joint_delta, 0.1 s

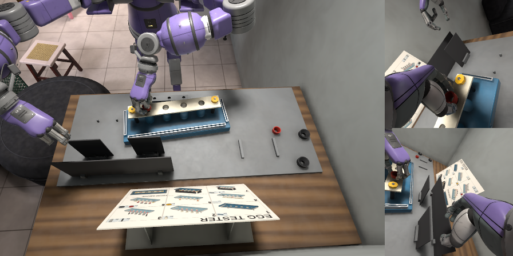R joints 123 41 -83 54 114 -74 -47, 649 -243 234, 0 0 -100, 53 85 0, 38, tips 15 20 124, 24 73 126, 6 74 125, -10 40 66. L joints 130 28 -106 117 57 -65 67, 493 -5 148, 7 12 -99, -86 51 0, 26, tips 15 -26 124, 24 -66 125, 7 -68 126, -10 -42 59. Torso joints 411. Base. Camera 966 133 797, -49 4 -87, 6 100 1

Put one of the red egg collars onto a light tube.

R501500500501500500501501t499500501i500501500m500501500r500500500 L503485494501491486509485t500493499i500503499m500504499r500500500
